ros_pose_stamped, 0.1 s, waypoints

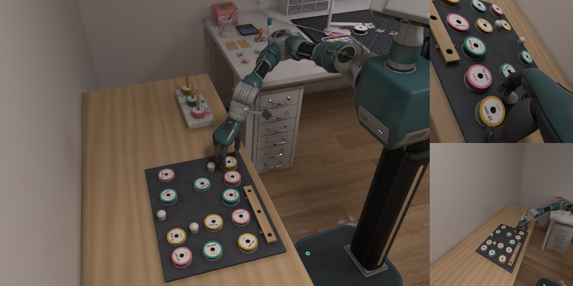R 463 -218 55, 1 1 -100, 87 49 1, 63, tips 15 8 124, 24 85 125, 6 86 126, -10 40 66, -22 39 59. Base. Camera 825 700 948, -25 -72 -64, -94 34 -3
pose: {position: {x: 0.4629, y: -0.2179, z: 0.0547}, orientation: {x: 0.505, y: 0.863, z: 0.004, w: 0.000}}
gripper: {position: 0.0630}
thumb: {thumb_x: 0.0149, thumb_y: 0.0076, thumb_z: 0.1245}
index: {index_x: 0.0238, index_y: 0.0853, index_z: 0.1255}
middle: {middle_x: 0.0062, middle_y: 0.0858, middle_z: 0.1256}
ring: {ring_x: -0.0100, ring_y: 0.0399, ring_z: 0.0662}
little: {little_x: -0.0217, little_y: 0.0392, little_z: 0.0591}
base: {forward: 0.0000, left: 0.0000, turn_left: 0.000}

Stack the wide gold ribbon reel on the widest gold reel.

pose: {position: {x: 0.4629, y: -0.2179, z: 0.0397}, orientation: {x: 0.505, y: 0.863, z: 0.005, w: -0.003}}
gripper: {position: 0.0635}
thumb: {thumb_x: 0.0150, thumb_y: 0.0076, thumb_z: 0.1245}
index: {index_x: 0.0238, index_y: 0.0850, index_z: 0.1255}
middle: {middle_x: 0.0062, middle_y: 0.0859, middle_z: 0.1256}
ring: {ring_x: -0.0101, ring_y: 0.0397, ring_z: 0.0660}
little: {little_x: -0.0210, little_y: 0.0393, little_z: 0.0576}
base: {forward: 0.0000, left: -0.0007, turn_left: 0.000}
